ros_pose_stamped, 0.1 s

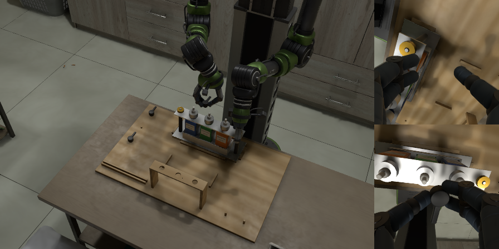R 424 -13 239, 4 -8 -100, 25 -96 9, 12, tips 0 -14 143, 12 15 145, -12 16 146. L 478 141 205, -13 -4 -99, 94 32 -14, 43, tips 0 31 146, 12 -30 147, -12 -30 147. Base. Camera 1437 426 1298, -61 -31 -73, -47 88 1
right_pose: {position: {x: 0.4236, y: -0.0130, z: 0.2394}, orientation: {x: 0.991, y: 0.128, z: 0.013, w: 0.044}}
right_gripper: {position: 0.0120}
right_thumb: {thumb_x: 0.0000, thumb_y: -0.0139, thumb_z: 0.1429}
right_index: {index_x: 0.0115, index_y: 0.0145, index_z: 0.1453}
right_middle: {middle_x: -0.0115, middle_y: 0.0159, middle_z: 0.1456}
left_pose: {position: {x: 0.4781, y: 0.1407, z: 0.2046}, orientation: {x: -0.582, y: -0.810, z: 0.055, w: 0.041}}
left_gripper: {position: 0.0430}
left_thumb: {thumb_x: 0.0000, thumb_y: 0.0305, thumb_z: 0.1457}
left_index: {index_x: 0.0115, index_y: -0.0295, index_z: 0.1471}
left_middle: {middle_x: -0.0115, middle_y: -0.0296, middle_z: 0.1468}
base: {forward: 0.0000, left: 0.0000, turn_left: 0.000}

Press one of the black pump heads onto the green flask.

right_pose: {position: {x: 0.4221, y: 0.0092, z: 0.2397}, orientation: {x: 0.988, y: 0.147, z: 0.004, w: 0.040}}
right_gripper: {position: 0.0005}
right_thumb: {thumb_x: 0.0000, thumb_y: 0.0142, thumb_z: 0.1269}
right_index: {index_x: 0.0115, index_y: -0.0101, index_z: 0.1333}
right_middle: {middle_x: -0.0115, middle_y: -0.0109, middle_z: 0.1327}
left_pose: {position: {x: 0.4779, y: 0.1411, z: 0.2046}, orientation: {x: -0.582, y: -0.810, z: 0.055, w: 0.041}}
left_gripper: {position: 0.0428}
left_thumb: {thumb_x: 0.0000, thumb_y: 0.0305, thumb_z: 0.1455}
left_index: {index_x: 0.0115, index_y: -0.0296, index_z: 0.1470}
left_middle: {middle_x: -0.0115, middle_y: -0.0304, middle_z: 0.1467}
base: {forward: 0.0001, left: 0.0000, turn_left: 0.000}
